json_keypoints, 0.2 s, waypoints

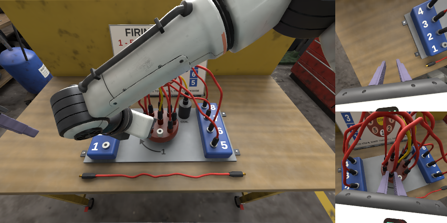R 406 63 129, 52 -23 -82, -39 -92 0, 17. L 377 446 120, 17 -4 -98, -25 -97 0, 39. Base. Head 0 50. Camera 147 0 491, 64 0 -77, 0 -100 0
{"right": {"points": [343.1, 90.4, 227.1, 413.2, 80.1, 128.5, 398.8, 46.5, 128.6]}, "left": {"points": [356.6, 450.7, 238.5, 370.2, 417.4, 120.3, 384.8, 474.1, 120.5]}, "base": [0.0, 0.0, 0.000], "head": [0.000, 0.874]}

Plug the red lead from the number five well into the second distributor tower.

{"right": {"points": [343.3, 90.2, 221.2, 410.1, 72.6, 122.6, 402.0, 54.0, 122.5]}, "left": {"points": [356.7, 450.7, 238.4, 370.3, 417.4, 120.3, 384.9, 474.1, 120.5]}}
